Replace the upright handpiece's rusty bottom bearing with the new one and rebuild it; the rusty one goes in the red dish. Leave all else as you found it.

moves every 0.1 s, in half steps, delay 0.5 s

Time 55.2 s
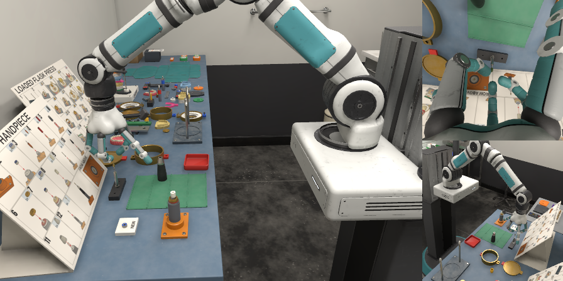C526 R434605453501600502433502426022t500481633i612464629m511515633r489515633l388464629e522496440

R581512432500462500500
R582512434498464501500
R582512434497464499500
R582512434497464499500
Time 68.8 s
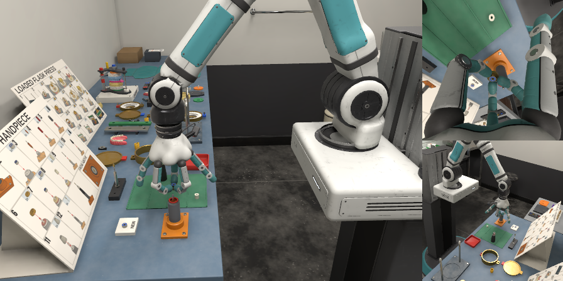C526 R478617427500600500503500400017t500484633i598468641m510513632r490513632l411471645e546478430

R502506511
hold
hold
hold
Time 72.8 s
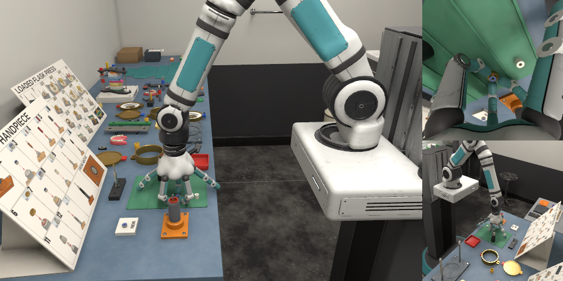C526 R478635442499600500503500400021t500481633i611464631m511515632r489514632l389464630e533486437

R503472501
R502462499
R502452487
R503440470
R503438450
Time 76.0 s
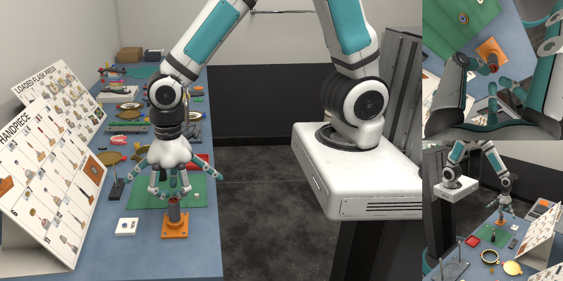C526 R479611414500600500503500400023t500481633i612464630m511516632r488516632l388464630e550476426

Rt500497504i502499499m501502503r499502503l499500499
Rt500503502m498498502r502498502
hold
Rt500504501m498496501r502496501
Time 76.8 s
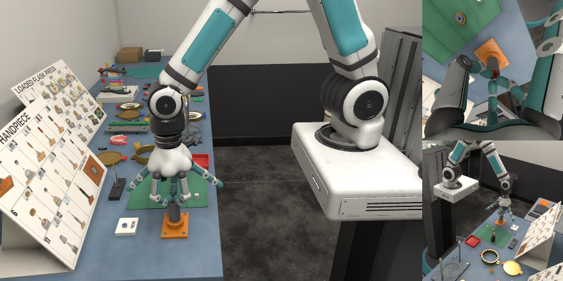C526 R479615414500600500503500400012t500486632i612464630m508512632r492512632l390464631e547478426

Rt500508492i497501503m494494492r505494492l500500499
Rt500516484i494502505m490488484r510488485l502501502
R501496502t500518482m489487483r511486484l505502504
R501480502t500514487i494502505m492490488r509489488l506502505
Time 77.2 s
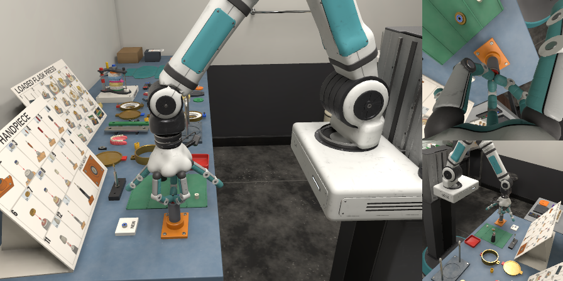C526 R479615414500600500503500400002t500492633i613463629m506507634r494507634l389464631e547478426

R501462502i494502505l506502505
R502452503i494502505r509489489l506502505
R504452502i494502504
R501448502504500500500i494502504
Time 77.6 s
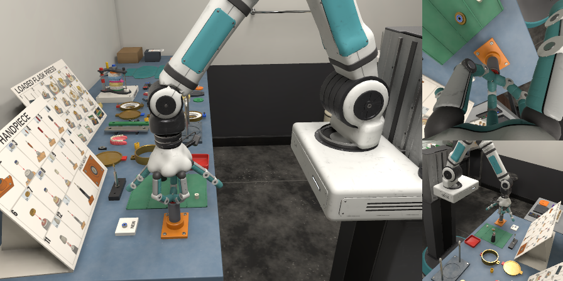C526 R479615414500600500503500400000t500493631i611464631m505506633r494506632l391465633e547478426

R496448500509500499500i494502504
R482462501514500501500i493502504
R469480502522500501500
R455506503528500500500i495502502
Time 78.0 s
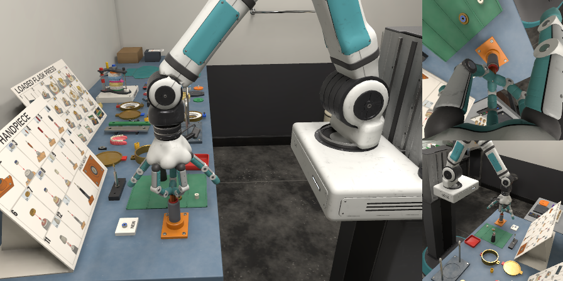C526 R479609414500600500503500400000t500494631i603466637m505506632r494506632l397467638e552476426

R445526502532500500500i496501502
R443536501533500501500i496501502
R444536503534498503500t500515485m490488486r510487486
R446536504534498503500t500516484m490487486
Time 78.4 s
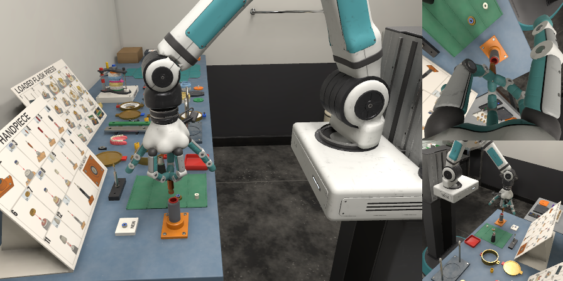C526 R477599414500600506503506400000t500494631i597469642m505506632r494506632l400468640e556474426

R446536504534500503500t500518482m489486484r511485484
R445536502533500501500t500519480m488485482r512484482
R445538502533500501500
R450542502534500503500
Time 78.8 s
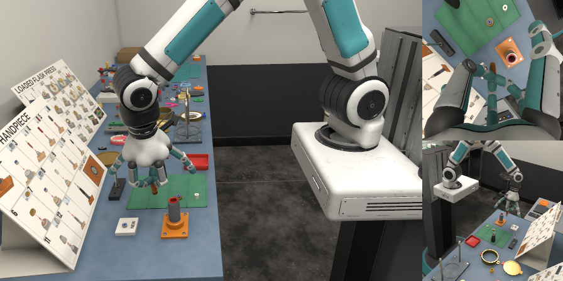C526 R466603414500596528503528404000t500494631i591470644m505506632r494506632l400468640e544480420

R458546504534500503500
R473548502524498502500
R489546502514498501500
R499528503507500500500
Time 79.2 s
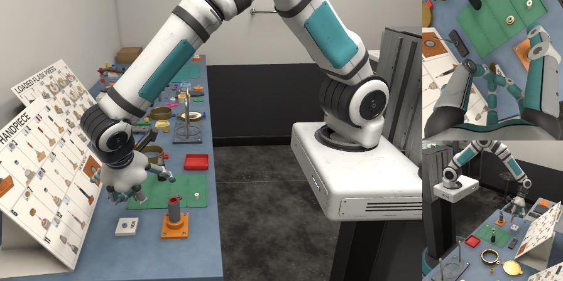C526 R454611415499586551503551414000t500494631i589471645m505506632r494506632l400468640e529492411

R502510503
R501500502501500502500
hold
hold
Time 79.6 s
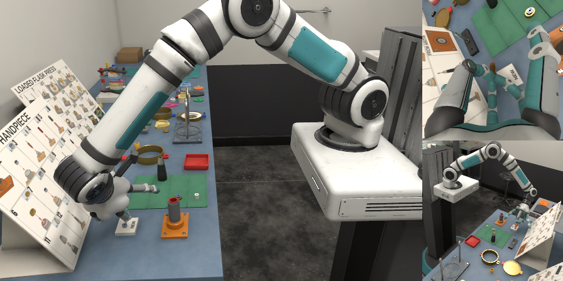C526 R445621416498572569502569428000t500494631i589471645m505506632r494506632l400468640e517508403

hold
R503500498497498499500
R505502493496498500500
R504504491496500500500
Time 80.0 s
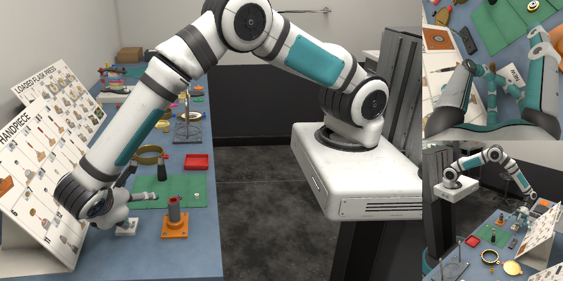C526 R444624416498570572502572431000t500494631i589471645m505506632r494506632l400468640e515512402

R502506492
R503506494
R503506494
hold
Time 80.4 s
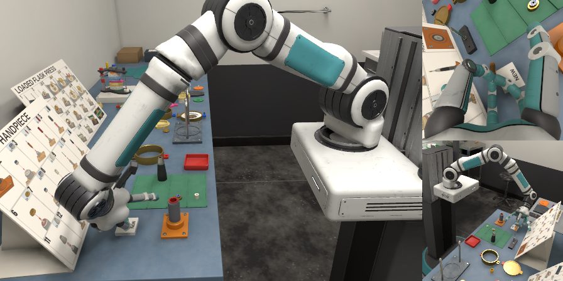C526 R444625416498570571503571430000t500494631i589471645m505506632r494506632l400468640e515512401

hold
R502498499
R502496496
R502494496
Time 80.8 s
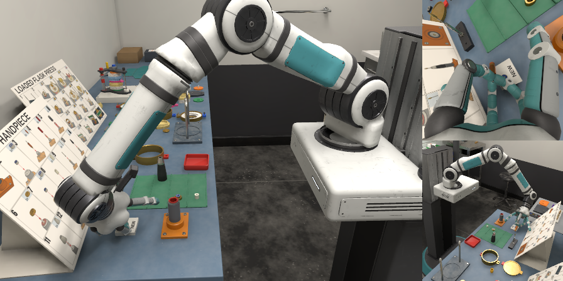C526 R445627413498571570502570429000t500494631i589471645m505506633r494506632l400468640e515513400

R502494496
R501492495
R503492494
R502492492
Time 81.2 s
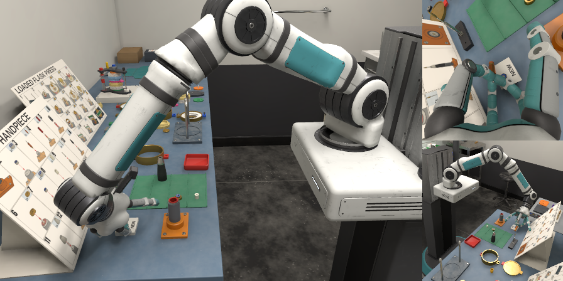C526 R445627413498571570502571429000t500494631i589471645m505506633r494506632l400468640e515513400

R502496492
R501498495m488485483r511484483
R503498501
hold
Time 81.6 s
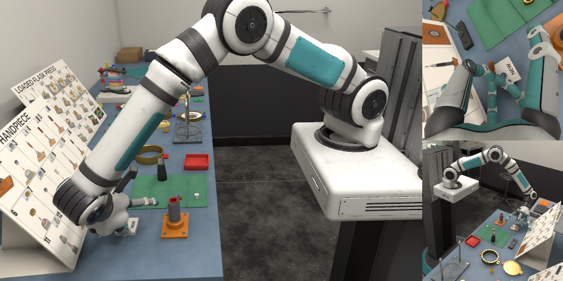C526 R445626412498571571502571429000t500494631i589471645m505506633r494506632l400468640e515513400

hold
R501486502t500516483i498501501m490488486r509486486l501500501
R501474502498500501500t500514487m491490489r508488489
R502468503490502503500i499501500
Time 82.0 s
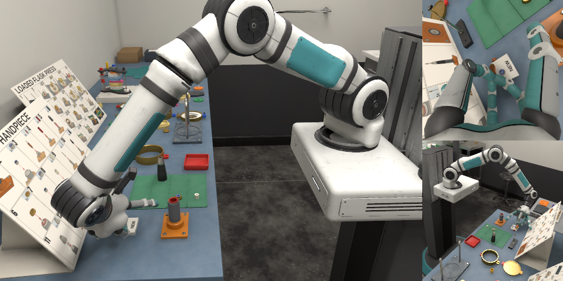C526 R445625410498571570502570429000t500494631i589471645m505506632r494506632l400468640e515513399

R504470507481506504500
R504472511473508505500
R505476513468508505500
R508480518466508506500
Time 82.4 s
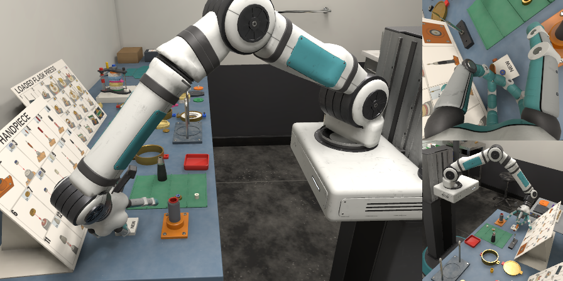C526 R445624410498571570502570429000t500494631i589471645m505506632r494506632l400468640e515512399

R510488522465508504500t500514486i501499500l498499498
R511496526464510502500
R511502526464510502500
R510504524467510503500
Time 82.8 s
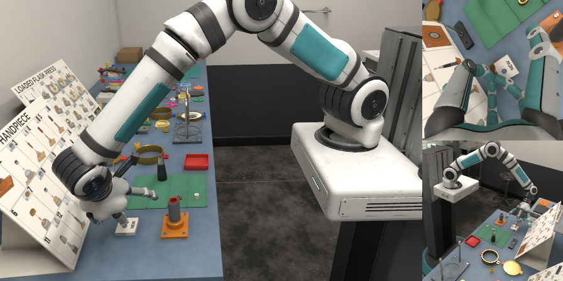C526 R445618411498581559497559419000t500494632i588472645m505506633r494506632l403468642e519505404

R511504523467512503500
R512504525466512501500
R511506526465510500500t500515485m491489488r508488488
R508510521468510500500
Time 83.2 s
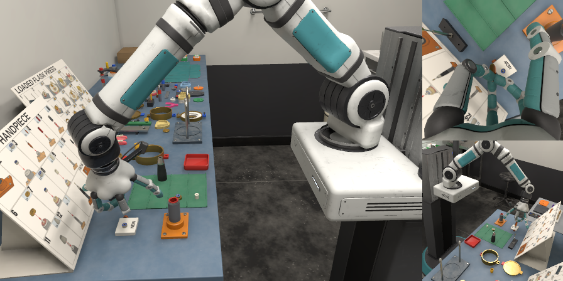C526 R447617415499593536490536407000t500494632i589471645m505506633r494506632l404469643e524496413

R506516515472508500500t500514486m491490489r508488489
R504520507482506501500
R502522503493502500500
R503514501
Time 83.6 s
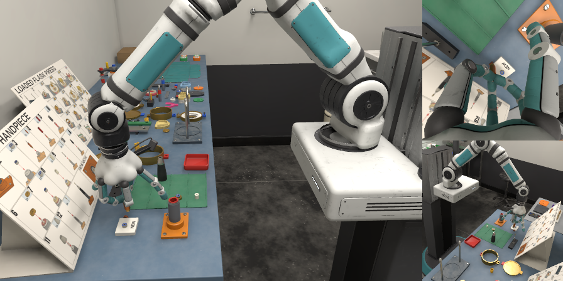C526 R449619419499599513482512402000t500494632i589471645m505506633r494506632l405469643e527491422

hold
hold
R502498503
hold
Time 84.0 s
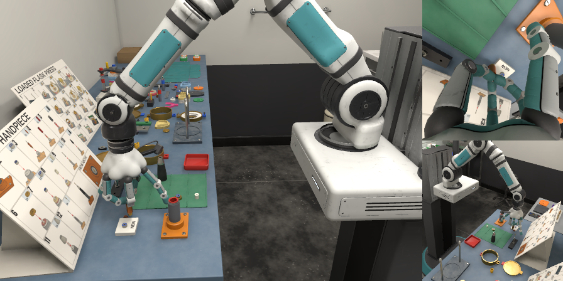C526 R450623421499600496477496403000t500494632i589471645m505506633r494506632l405469643e526491428

hold
R494498501
R487498501
R482498501
R484498500
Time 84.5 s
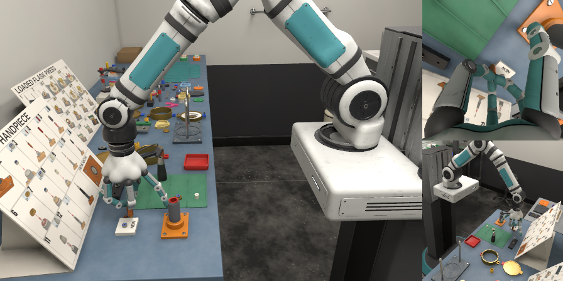C526 R450624421500600496477496403000t500494632i589471645m505506633r494506632l405469643e525492428

R488494500
R494490501
R499484503
R502480503
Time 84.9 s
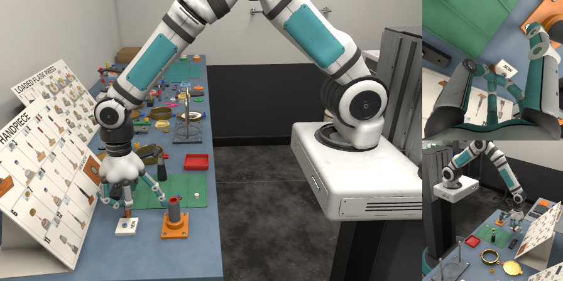C526 R448624421500600496477496403000t500494632i589471645m505506633r494506632l405469643e524493428

R504480502
R503482501
R503488501
hold
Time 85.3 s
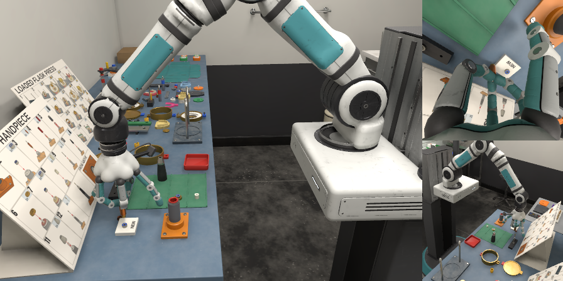C526 R445623421500600496477496403000t500494632i589471645m505506633r494506632l405469643e523494428

hold
hold
R494484494500506500500
R486476487501512502500
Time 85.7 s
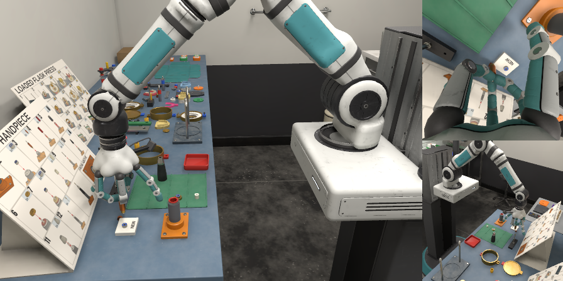C526 R445620421500600496477496403000t500494632i589471645m505506633r494506632l405469643e524493428

R485492486501512502500
R492518491500510500500r507488490
R496528498
R498524501
R501514502
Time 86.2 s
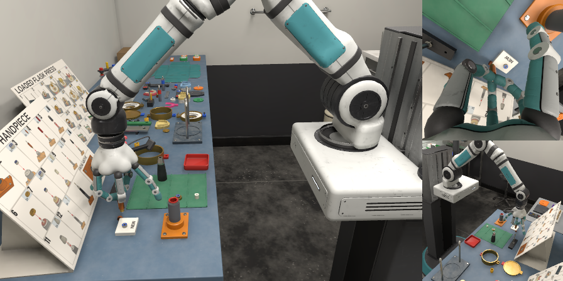C526 R444617420499600496473496404000t500494632i589471645m505506633r494506632l405469643e525492428

hold
hold
hold
R502498511
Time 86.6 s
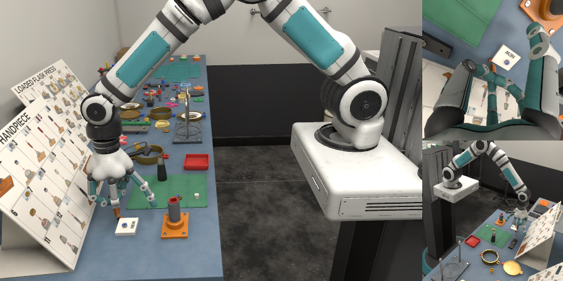C526 R442621418499600497469496405000t500494632i589471645m505506633r494506632l405469643e523494427

R501498518t499515485m492491490
R503494517
R503488510
R503484505
R501482502
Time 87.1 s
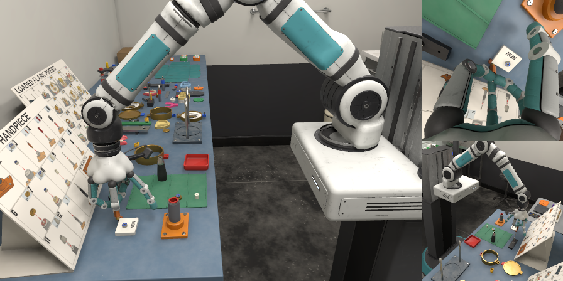C526 R442623418499600496469496405000t500494632i589471645m505506633r494506632l405469643e522495427

R501486502
R501492502
hold
hold
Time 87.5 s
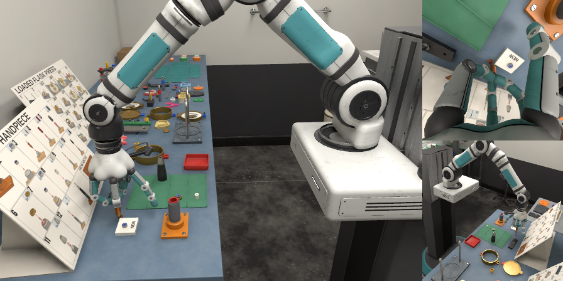C526 R442622421499600496469496405000t500494631i589471645m505506633r494506632l405469643e522495428

R509496488500488500500
R516496477500474500500
R521494472501468502500
R521494472500468500500
